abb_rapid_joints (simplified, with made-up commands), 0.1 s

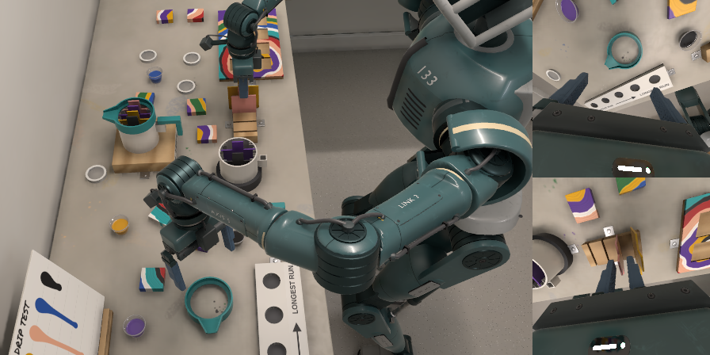R joints 91 43 -100 96 -90 80 -135, 484 -200 905, 1 1 -100, 14 -99 0, 20. L joints 108 46 -116 84 99 -91 -6, 499 328 967, -13 18 -98, -65 -76 -5, 110. Torso joints 388. Base. Camera 345 828 1887, 5 -61 -79, -100 -8 0
T_ROB_R: MoveAbsJ [91.0,43.0,-100.3,96.3,-90.4,79.9,-134.8], v10, fine, tool0;
T_ROB_R: g_MoveTo 20.5;
T_ROB_L: MoveAbsJ [107.5,46.1,-115.6,84.1,99.3,-90.6,-5.7], v10, fine, tool0;
T_ROB_L: g_MoveTo 110.0;
Set_torso [387.8];
Set_base [0.0,0.0,0.0];

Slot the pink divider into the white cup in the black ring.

T_ROB_R: g_MoveTo 0.4;
